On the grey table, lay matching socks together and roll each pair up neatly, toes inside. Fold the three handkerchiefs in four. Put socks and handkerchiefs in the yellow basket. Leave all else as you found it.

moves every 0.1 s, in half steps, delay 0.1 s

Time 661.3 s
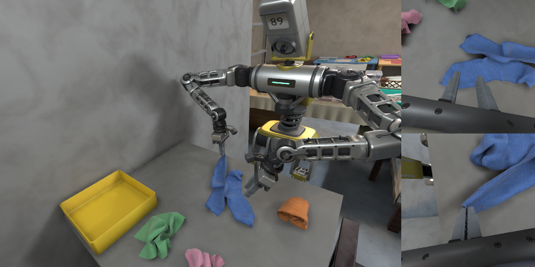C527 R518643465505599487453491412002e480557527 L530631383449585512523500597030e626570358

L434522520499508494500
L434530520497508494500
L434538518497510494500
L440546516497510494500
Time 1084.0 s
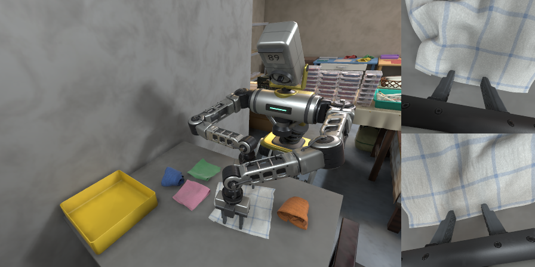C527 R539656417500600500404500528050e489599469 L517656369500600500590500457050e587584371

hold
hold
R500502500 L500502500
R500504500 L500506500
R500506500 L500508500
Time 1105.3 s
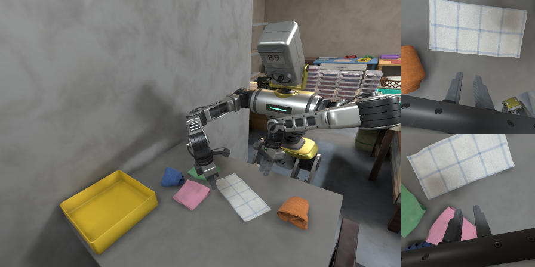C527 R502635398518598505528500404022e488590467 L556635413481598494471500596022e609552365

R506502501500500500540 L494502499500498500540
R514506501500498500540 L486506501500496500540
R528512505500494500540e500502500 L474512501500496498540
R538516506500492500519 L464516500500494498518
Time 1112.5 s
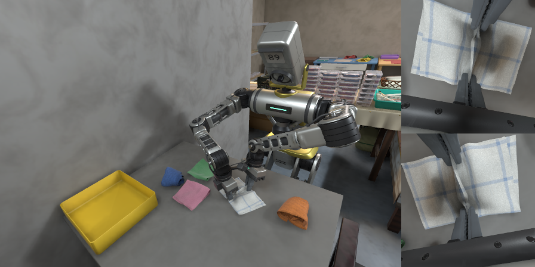C527 R519656401517598507542500409003e491602467 L540656412482598492459500591003e591566370

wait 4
R498510502
hold
hold
R498508502
hold
hold
hold
L502506500
hold
L502508500
hold
hold
R498510502
hold
hold
hold
R498508502
hold
hold
R498506500 L502504500
R498500500 L502500500
R498490502 L502490500
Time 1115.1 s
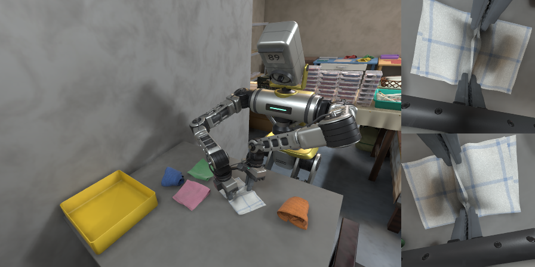C527 R519656401517598508542500409003e491602467 L540656412483598493459500591003e591566369

R498480500 L502480500
R498474500 L502474500
R500474500 L502474500
R498474500 L502474502
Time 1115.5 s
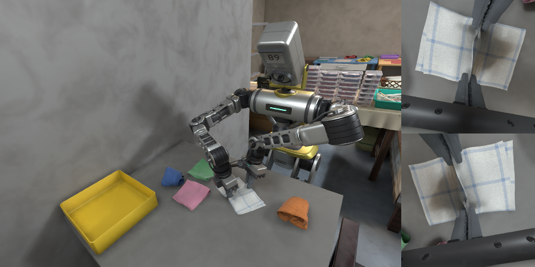C527 R519652402517598508541500409003e491600467 L540652412483598493459500591003e593564369

R498474500 L500476502
R498474500 L500476500498500500500
R498476498 L502476500
R498482498 L502482500
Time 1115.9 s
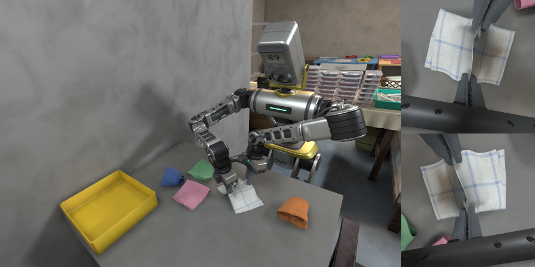C527 R519646402517598508542500409003e490598466 L540646412483598492459500591003e594561369

R498490500 L502490500
R498496500 L502496500
hold
hold
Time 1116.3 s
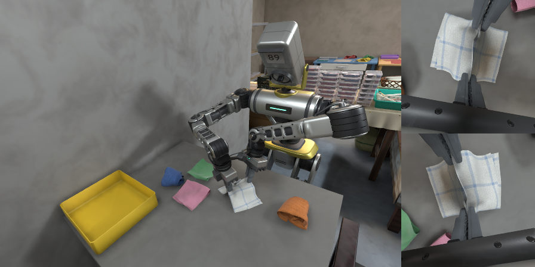C527 R519644402518598508542500409003e490597466 L540644412483598492459500591003e595560369

hold
R498492500 L502492500
R498482500500502502500 L502482500
R498464500500504502500 L502464500500502498500
R500450502498504500500 L502452500500504498500e516472502
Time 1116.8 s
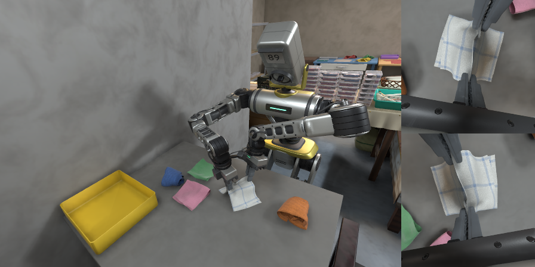C527 R519642402517598508541501409003e490596466 L540641412483598492459500591003e596559369

R498446502498504500500 L502448500502504500500e520470502
R496452502500506500500 L502454498502504500500
R496464502500508500500 L502466496500506500500
R496474502498510502500 L500476496498510498500
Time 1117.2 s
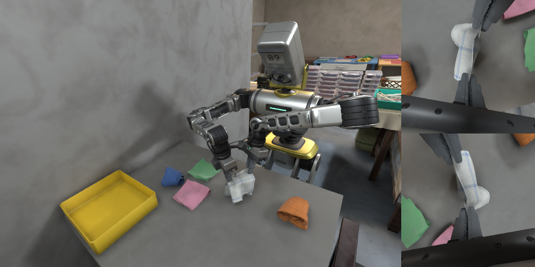C527 R519631402518598507537500407003e489591466 L540631411482598493462500592003e600553369

R490484499494516501500 L497484490494516497500
R486488497490522499500 L494488483490522499500
R481492492488524499500 L488490475488526499500
R475492487488526499500 L483492468488526499500
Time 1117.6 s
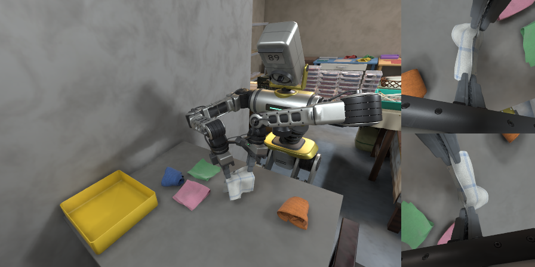C527 R517628402518598501527496404003e487590469 L540628409482598491472504596003e601551369

R472494483488526499500e490496517 L478494462488524499500
R470494481488526499500e490494517 L476496457488524499500
R468496481488526501500 L472496453488526499500
R466496479490526501500 L471496451488526499500e500504498
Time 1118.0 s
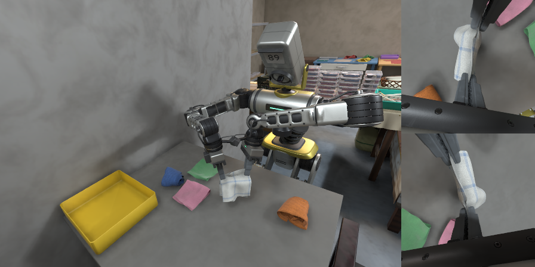C527 R511626398518598488507486401003e485590473 L535626401481597486492513599003e602552368

R466496479490526499500 L471498451488526499500e498500500
R468498479488526499500 L470498453488526499500
R470500479488524501500 L470500457486524499500
R472500479488524503500 L470500459486522501500
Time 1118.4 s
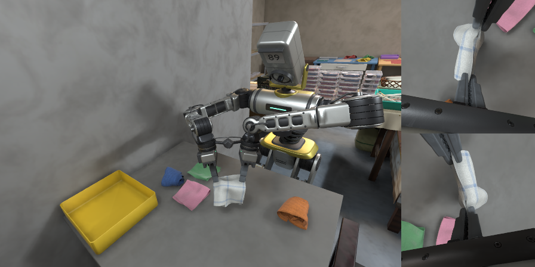C527 R504625393516596476488478403003e484590475 L528625391478596482511521597003e602553368

R474500481487522505500 L472502461485522505500
R478502482485520507500 L473502463485522507500
R478502480485520507500 L474502461485520507500
R476502480485520507500 L472502461485518507500
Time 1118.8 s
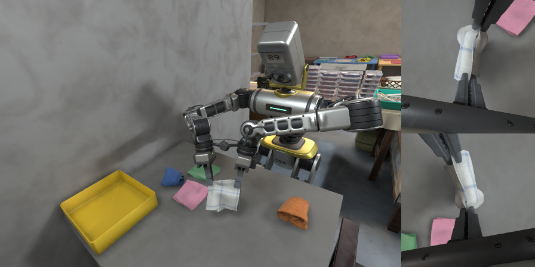C527 R499625389508593465474468409003e483591477 L522625383472593476526531591003e601554367

R476502480485520507500 L472504461483518506500
R478504480485520507500 L472504461483520506500e498504500
R478504480487520507500 L472504461485520507500e498504500
R478504480487520507500 L472504461485520507500
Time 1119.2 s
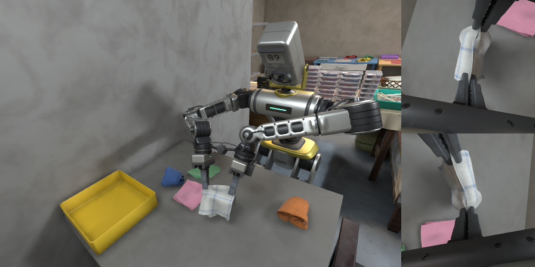C527 R494626385498589455462458418003e483593478 L516626375464589471536542583003e601556367

R478504478485518509500 L472506461485520507500
R478506478485518509500 L470506461483520506500
R478506478485520507500 L470506459483518506500
R480506478485520507500 L472508461485518507500
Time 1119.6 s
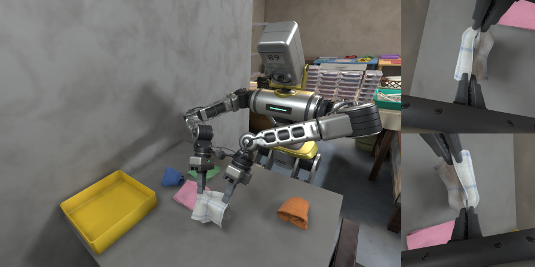C527 R490627380486584447454447429003e483594478 L510626367456584468546552572003e600558366

R486504483489514505500 L479506470489514507500
R491502489494508503500 L486504479492510503500
R494502495498504502500
hold
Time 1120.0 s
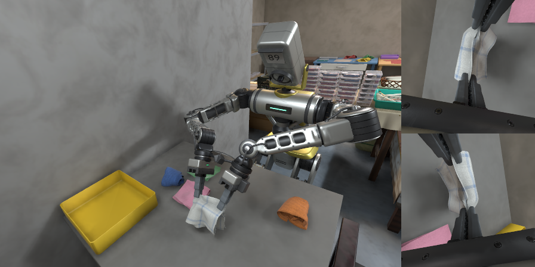C527 R487627376479579443450441437003e484596477 L506628362450580467550558564003e600561366

hold
hold
hold
hold
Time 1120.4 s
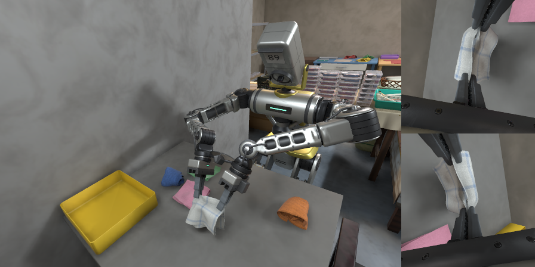C527 R487628376479579443450441437003e484596477 L506628362450580467550558564003e600561366

hold
hold
hold
hold
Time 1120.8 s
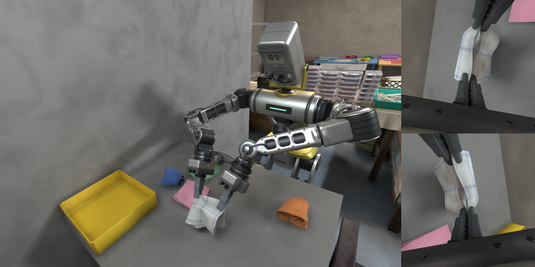C527 R487628376479579443450441437003e484596477 L506628362450580466550558564003e600561366

hold
hold
hold
hold
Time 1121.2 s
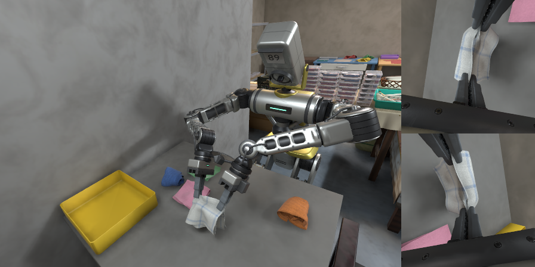C527 R487628376479579443450441437003e484596477 L506628362450580466550558564003e600561366

hold
hold
hold
hold
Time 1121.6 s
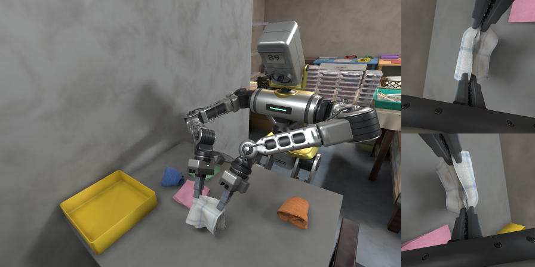C527 R487628376479579443450441437003e484596477 L506628362450580466550558564003e600561366

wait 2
R500502504 L502502500500500502500
R501506506 L504506502
R505512511498500502500 L507512507498500502500
R509516513 L511516509498500502500
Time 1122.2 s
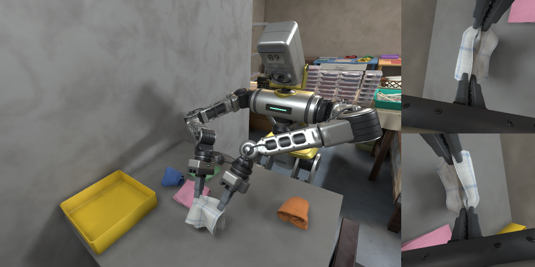C527 R487628377479579443450441437003e484597478 L506628363449579466550559563003e601561365

R510518517498500502500 L513518511496500504500e504498498
R512516517498500502500 L513516511
R510514519498500502500 L515514516498500502500
R510512517 L517514516
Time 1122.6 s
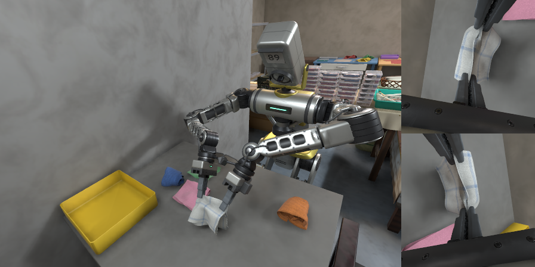C527 R490632380478578441451439438003e483599481 L508632365447577465549562562003e601561365

R512512519 L517512516
R514510521 L517510516
R514510521 L516512518
R512512519502502500500 L516512518
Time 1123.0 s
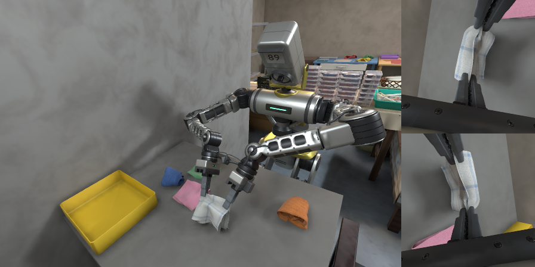C527 R493634384478577441451439438003e483601485 L511634369446577465549562562003e602562364

R512514517 L517514516500500498500
R512514517502502498500 L517514516502500496500
R512514519504500498500 L517516516
R510514517504500498500 L515514516502498496500
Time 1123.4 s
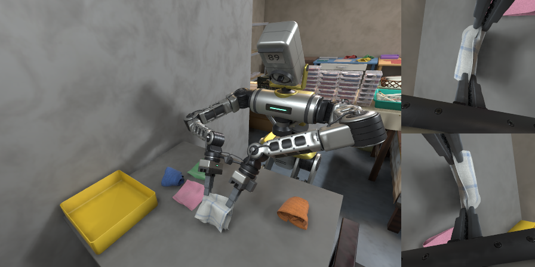C527 R496637388478578442450440438003e483602487 L514637373447578466550561562003e602563364

R509512513 L511512509
R505508511 L507508507502500498500
R501504506
hold
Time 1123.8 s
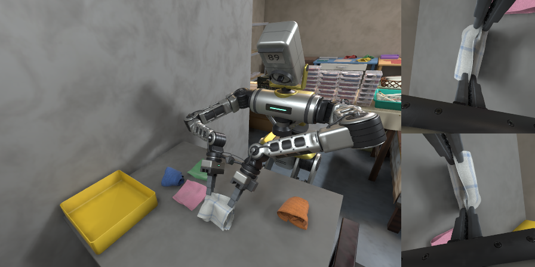C527 R498639390479579443450441437003e482603488 L516639375448579467550559563003e602564364

hold
hold
R500502504 L504502500
R501506506502500498500 L508504505
R505510511 L511510509500498498500e498496502
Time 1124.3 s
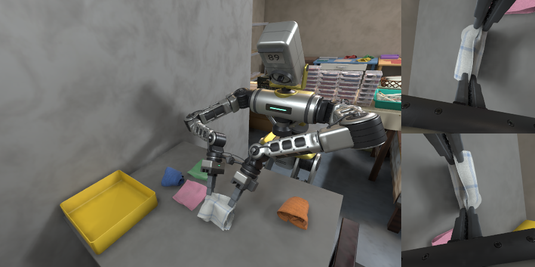C527 R498639390479579443450441437003e482603488 L516639375448579467550559563003e603564363

R507512515504502498500 L513512511502498496500
R508514519504502498500e497498508 L515514514
R510514517 L517514514502500496500
R508514517504500498500 L517516514502500496500
